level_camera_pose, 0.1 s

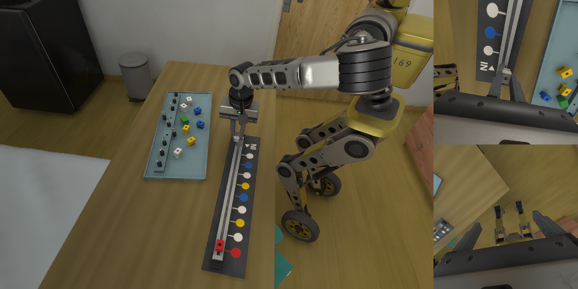R 287 341 1027, 0 100 0, 59 0 81, 110. L 71 578 587, -1 100 0, -98 -1 21, 17. Base. Camera 641, 1 73 68, 100 -1 0
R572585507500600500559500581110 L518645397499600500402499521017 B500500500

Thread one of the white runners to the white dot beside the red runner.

L520646398500600500402500520000
